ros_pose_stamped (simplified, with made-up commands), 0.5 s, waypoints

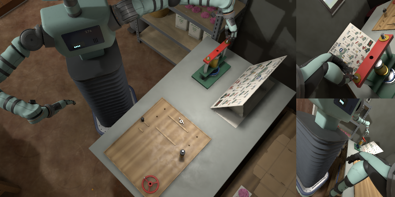R 311 -199 286, -27 0 -96, -25 97 7, 81, tips 13 -10 103, 18 89 104, 3 90 105. L 160 782 291, 0 -1 -100, -96 -27 0, 12, tips 13 -26 104, 17 -51 105, 4 -51 105. Base. Camera 976 129 1447, -44 8 -89, 28 96 -6
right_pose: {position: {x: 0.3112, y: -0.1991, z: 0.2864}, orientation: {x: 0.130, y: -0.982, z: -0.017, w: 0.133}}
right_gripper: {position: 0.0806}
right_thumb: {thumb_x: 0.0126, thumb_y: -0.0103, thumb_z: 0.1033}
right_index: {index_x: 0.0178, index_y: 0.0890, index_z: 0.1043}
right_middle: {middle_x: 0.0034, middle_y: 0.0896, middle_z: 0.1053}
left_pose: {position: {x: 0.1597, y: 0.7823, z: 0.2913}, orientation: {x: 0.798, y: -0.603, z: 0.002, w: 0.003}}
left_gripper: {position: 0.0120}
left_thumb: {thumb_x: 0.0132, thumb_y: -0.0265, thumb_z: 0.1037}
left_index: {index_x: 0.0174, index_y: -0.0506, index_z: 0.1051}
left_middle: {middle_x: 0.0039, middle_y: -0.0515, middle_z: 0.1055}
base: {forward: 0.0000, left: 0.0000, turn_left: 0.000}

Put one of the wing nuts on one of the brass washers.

right_pose: {position: {x: 0.3113, y: -0.1993, z: 0.2863}, orientation: {x: 0.130, y: -0.982, z: -0.017, w: 0.134}}
left_pose: {position: {x: 0.1572, y: 0.7852, z: 0.2826}, orientation: {x: 0.806, y: -0.592, z: -0.001, w: 0.001}}
left_gripper: {position: 0.0000}
left_thumb: {thumb_x: 0.0138, thumb_y: -0.0367, thumb_z: 0.1005}
left_index: {index_x: 0.0170, index_y: -0.0438, index_z: 0.1029}
left_middle: {middle_x: 0.0037, middle_y: -0.0467, middle_z: 0.1036}
base: {forward: -0.0001, left: 0.0000, turn_left: 0.000}
